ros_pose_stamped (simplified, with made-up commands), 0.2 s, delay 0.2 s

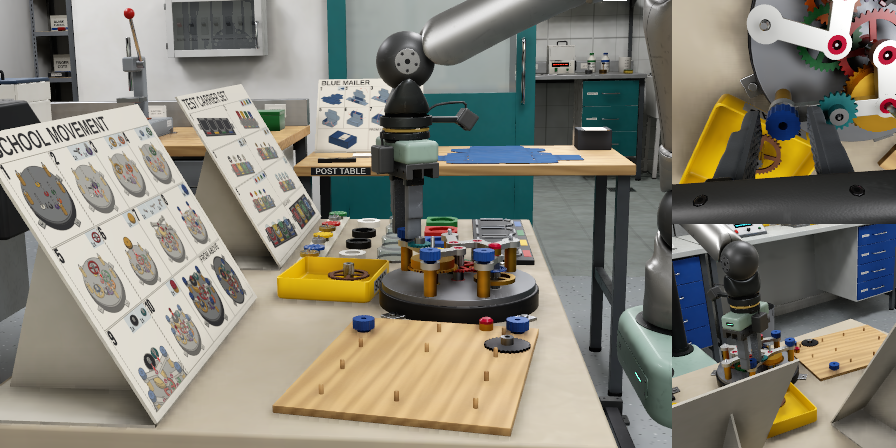R 462 147 90, 0 0 -100, -43 90 0, 34. Base. Camera 410 1383 337, 12 -97 -19, -99 -12 -2
pose: {position: {x: 0.4624, y: 0.1474, z: 0.0899}, orientation: {x: -0.219, y: 0.976, z: 0.001, w: 0.000}}
gripper: {position: 0.0343}
base: {forward: 0.0000, left: 0.0000, turn_left: 0.000}

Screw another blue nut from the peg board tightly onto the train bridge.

pose: {position: {x: 0.4609, y: 0.1496, z: 0.1067}, orientation: {x: -0.285, y: 0.958, z: 0.001, w: 0.000}}
base: {forward: 0.0000, left: -0.0001, turn_left: 0.000}
